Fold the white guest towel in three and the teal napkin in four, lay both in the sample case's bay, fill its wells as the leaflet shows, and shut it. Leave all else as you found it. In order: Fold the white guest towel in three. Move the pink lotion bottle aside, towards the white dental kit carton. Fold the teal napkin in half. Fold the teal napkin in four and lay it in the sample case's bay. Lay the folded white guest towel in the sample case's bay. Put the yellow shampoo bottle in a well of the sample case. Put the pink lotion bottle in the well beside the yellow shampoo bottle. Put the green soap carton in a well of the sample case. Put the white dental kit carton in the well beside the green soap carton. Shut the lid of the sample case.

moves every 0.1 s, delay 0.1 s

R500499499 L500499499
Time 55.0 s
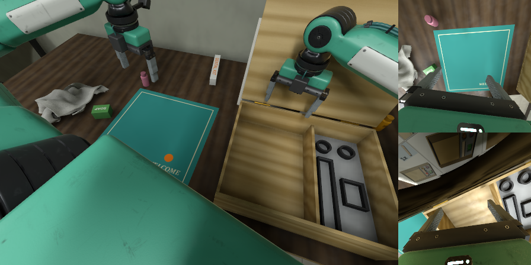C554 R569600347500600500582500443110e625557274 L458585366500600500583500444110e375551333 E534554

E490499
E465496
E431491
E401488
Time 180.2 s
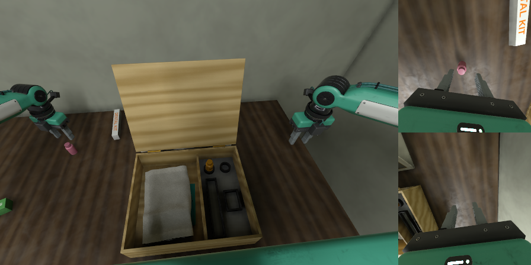C549 R593630353500600500600500510038e655562285 L361649373500600500599500484054e356569284 E494549

hold
R499499499
hold
R499499499
hold
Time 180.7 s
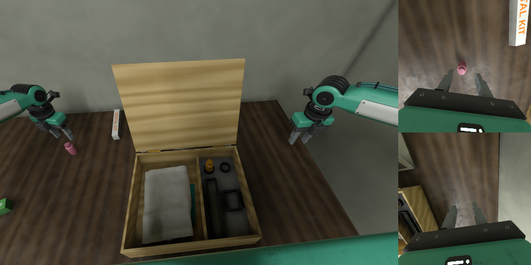C549 R592630354500600500600500510038e654562285 L361648373500600500599500484054e356569284 E494549

hold
hold
L499507497
L497515495
L496522494
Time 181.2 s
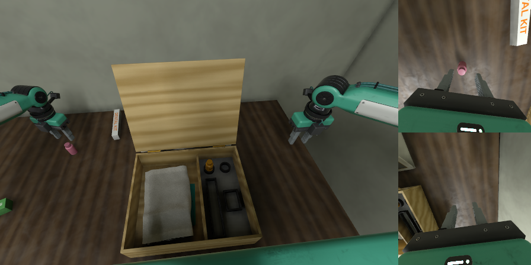C549 R592630354500600500600500510038e654562285 L360651372500600500599500484054e356570284 E494549

L496524493
L497524494e504508504
L498521497
L500516499
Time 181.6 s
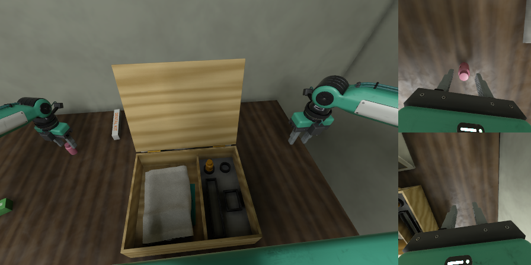C549 R592631354500600500600500510038e655562285 L359661370500600500599500484054e357574284 E494549

L500513498
L500507499
R500499499 L500501499
hold
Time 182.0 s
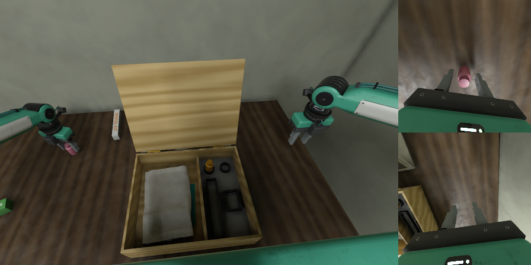C549 R592631354500600500600500510038e654562285 L359666370500600500599500484054e358577285 E494549

L500499499500500500497
L500499499
L501499499500500500497
hold
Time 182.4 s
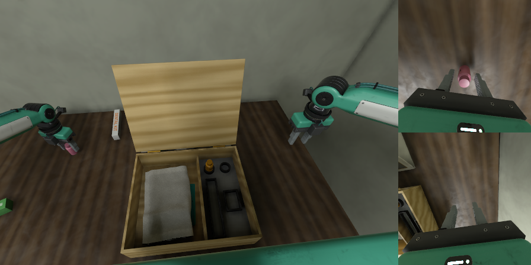C549 R592631354500600500600500510038e654562285 L358666370500600499599500484048e358577285 E494549

L500499499501500500497
hold
L500499498500500500497
hold
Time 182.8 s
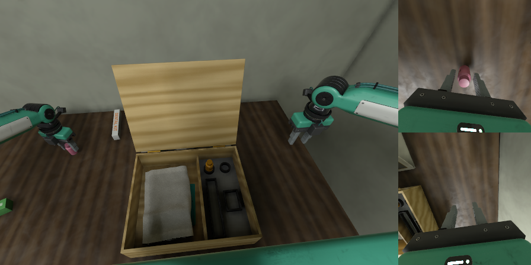C549 R592631354500600500600500510038e654562285 L358666370500600500599500484042e358577284 E494549

L500499499500500500497
hold
L500499499500500500497
hold
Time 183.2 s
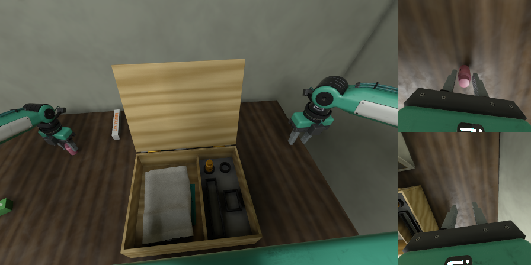C549 R592631354500600500600500510038e654562285 L358666370500600500599500484036e358577284 E494549

L500499499500500500497
hold
L501499499500500500497
hold
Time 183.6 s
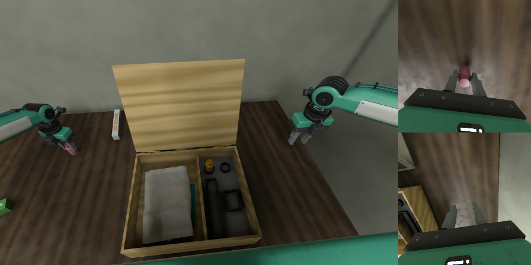C549 R592631354500600500600500510038e654562285 L358666370500600500599500484030e358577285 E494549

L500499499500500500497
L500499499
L500497499
L500488499
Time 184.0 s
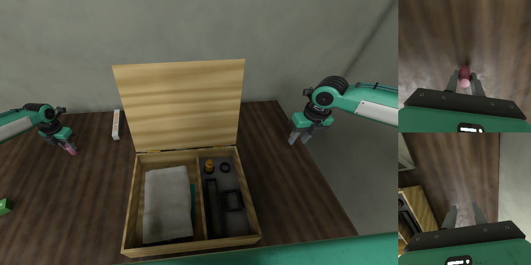C549 R592631354500600500600500510038e654562285 L358666370500600500599499484029e358577285 E494549

L502476498
L511467494
L521464488500499500500
L533471481500498500500e490483487
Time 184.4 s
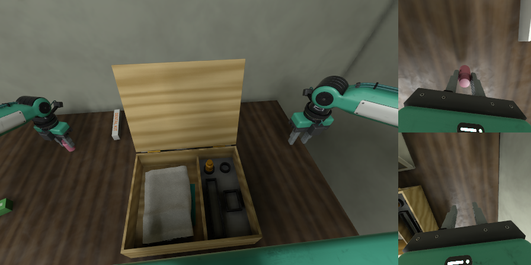C549 R592631354500600500600500510038e655562285 L362656369500600500599500484029e355573282 E494549

Re499497503 L543481476500498500500
L548485474500498500500
L548486474499498499500
L548486474499498499500
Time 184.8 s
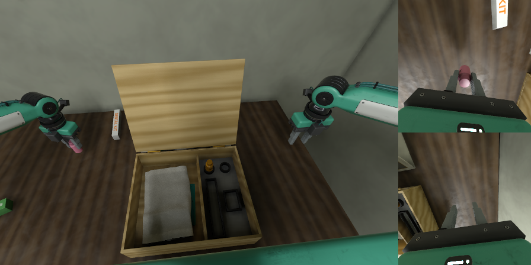C549 R592631354500600500600500510038e654561286 L380647359499600501599501487029e351567276 E494549

L548486475500498499500
L548485474500497499500
L548485474
L548486474499498500500
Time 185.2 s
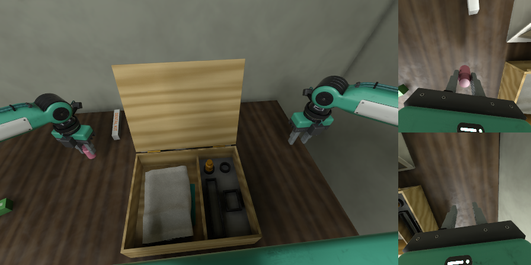C549 R592631354500600500600500510038e654561286 L403640347500600501600500491029e350565274 E494549

L548486474499498500500e506496513
L547485474499498500500
L547485475500498499500
L548486476500497499500
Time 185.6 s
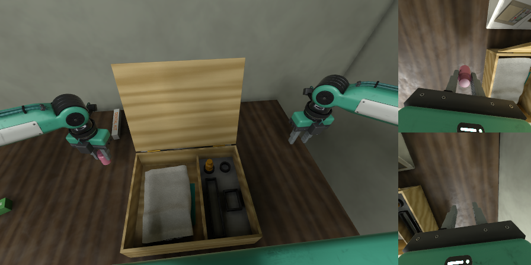C549 R592630354500600500600500510038e654561286 L421634338499600500600501493029e352563278 E494549

L550487478
L551489483499498500500e523499534
L553491487499498500500e529498539
L554493493500498500500e534501541
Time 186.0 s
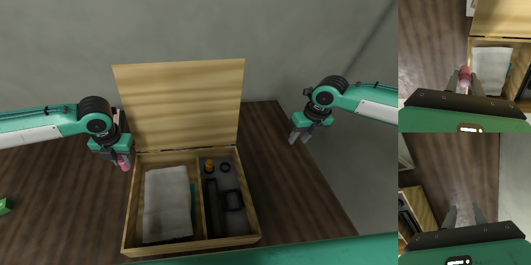C549 R592631354500600500600500510038e654561286 L445630329500600500600500497029e362564293 E494549

L554496497500498500500e538503541
L554498502500497499500e543503540
L554500506e547505538
L553501510500498500500e548505535
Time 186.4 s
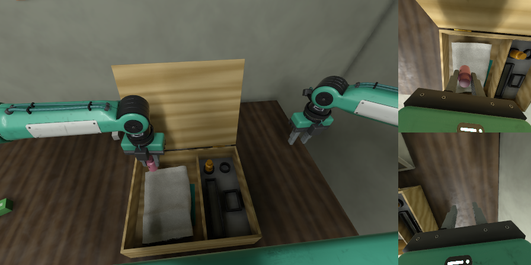C549 R592631354500600500600500510038e654561286 L469629330500600500600500501029e380565310 E494549

L552502512501498500500e549504531
L552502513501498500500e550506527
L552502513501498499500e549505523
L552502513501497499500e551504520
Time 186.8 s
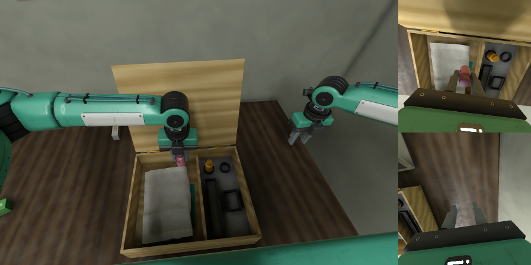C549 R592631354500600500600500510038e654561285 L489630335499600500600501504029e396567320 E494549

L552502513e552504517
L552502513500498500500e554504514
L551504513501498500500
L547509512501498499500
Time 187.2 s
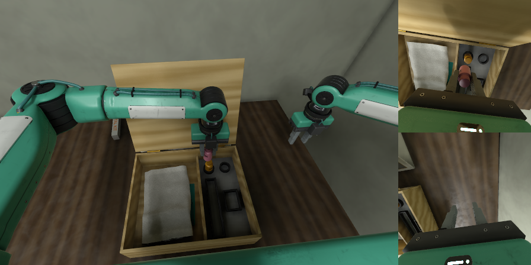C549 R592630354500600500600500510038e654561285 L512631342499600499600501507029e419567328 E494549

L541516510501498499500
L526528507
L511537503e515520497
L501535501e507517497
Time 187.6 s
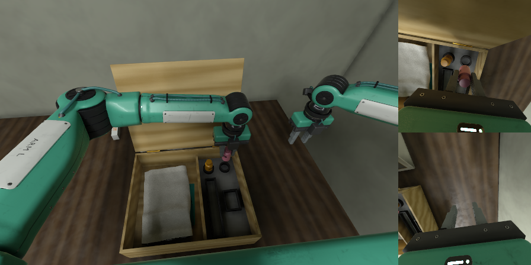C549 R592630354500600500600500510038e653561286 L527641345499600499600501510029e437573329 E494549

L498525500
L498513500
L499504499
hold
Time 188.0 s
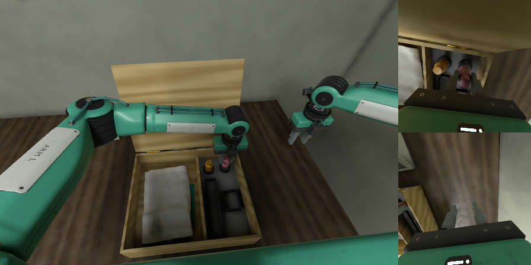C549 R592631353500600500600500510038e654561286 L527650346500600500600500510029e439579328 E494549

hold
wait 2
L498499499
L497498499
hold
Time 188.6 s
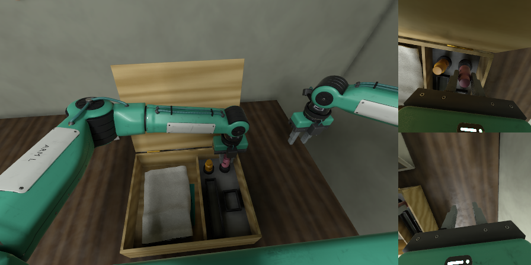C549 R592631354500600500600500510038e653561286 L527651346500600500600500510029e439579328 E494549

L499499499
hold
hold
L501505499
L503511499
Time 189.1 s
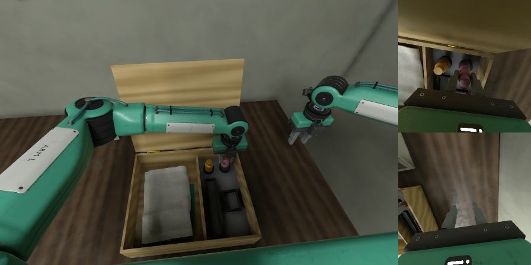C549 R592631354500600500600500510038e653561286 L527650346500600500600500510029e438579328 E494549

L502513499
L500512499
L499510499
L499508499
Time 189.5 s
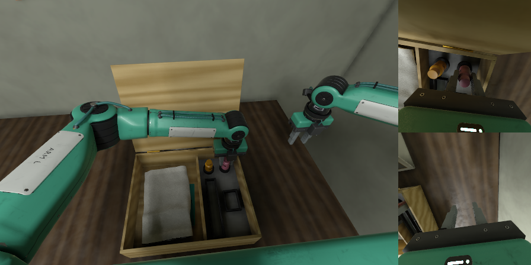C549 R592631354500600500600500510038e653561286 L528656346500600500600500510029e440582327 E494549

L499505499
hold
hold
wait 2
L500499498
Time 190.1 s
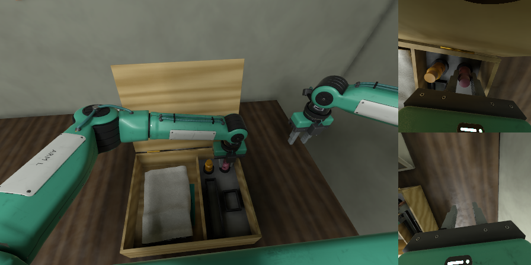C549 R592631354500600500600500510038e653561286 L528659346500600500600500510029e440584327 E494549

hold
hold
L500500498500500500509
hold
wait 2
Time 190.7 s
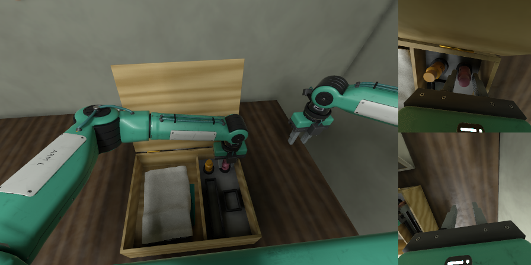C549 R592631354500600500600500510038e653561286 L528659346500600500600500510038e440584327 E494549

L499497499
L499487499
L499475499e498486503
L499463499e498478505
L496456499
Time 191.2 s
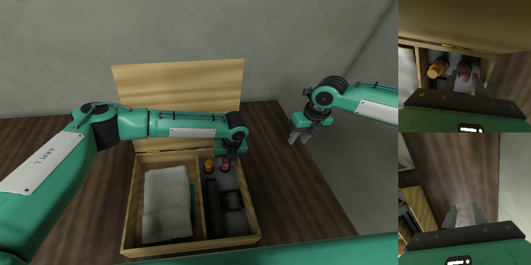C549 R592631353500600500600500510038e653561285 L528652345500600500600500510038e439578328 E494549

L482461496500503500500
L465471493500506500505
L451484490499507500500
L445491489499508500500e449492493
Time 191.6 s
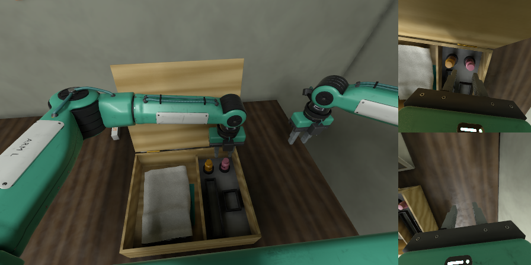C549 R592631354500600500600500510038e653561286 L520638344500600501600500505038e430572329 E494549

L444495489499509500500e449492490
L444496489499509500512e448494486
L444496489500508500500e447496482
L444496489500508500500e448494479
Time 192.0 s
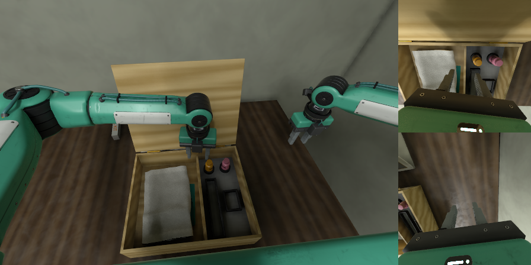C549 R592631354500600500600500510038e654561285 L494635339501600500600499491050e401568322 E494549

L444496488499509501500
L444496489499509501506
L444496489500508500500
L444496489500508500500
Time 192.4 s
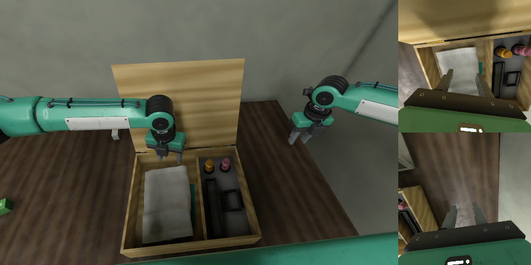C549 R592631354500600500600500510038e654561285 L474633335500600500598500480056e385566314 E494549

L444495489499509500500e457492463
L444495489499509500506e459490460
L444496489500508500500
L444498489500508500500
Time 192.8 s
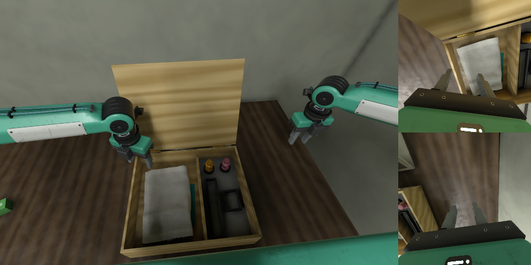C549 R592631354500600500600500510038e654561285 L450631331501600500594499467062e365563297 E494549

L444499489500509500500
L444500489500509501500
L444502489500508501500e476496452
L445503489500508500503e480494453
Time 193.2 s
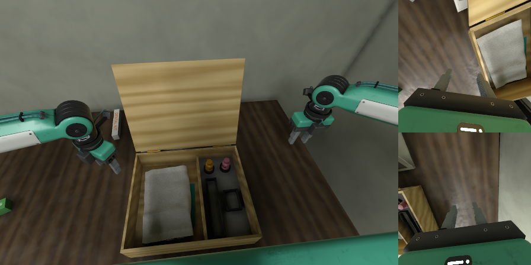C549 R592630354500600500600500510038e654561286 L426631327500600500589500455062e350562276 E494549

L445505489500509500500
L445506490500509500500
L445507490500509500500
L445508489500509501500
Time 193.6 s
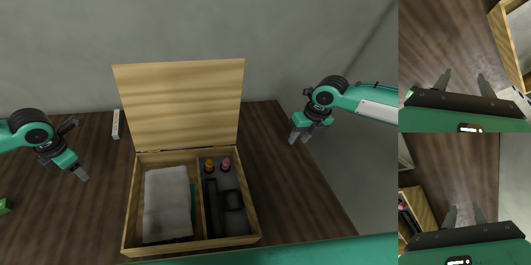C549 R592630354500600500600500510038e654561286 L402633322501600500583499444065e342561254 E494549

L445508489500508501500
L445508489500508500500
L445508489500509500500
L445508489501509501500
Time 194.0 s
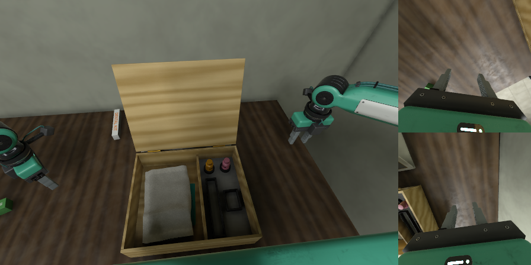C549 R592630354500600500600500510038e654561286 L378637318501600500575499434065e340561237 E494549

L446508489501509501500
L446507489500509501500
L446507490500509501500
L445508490500508500500
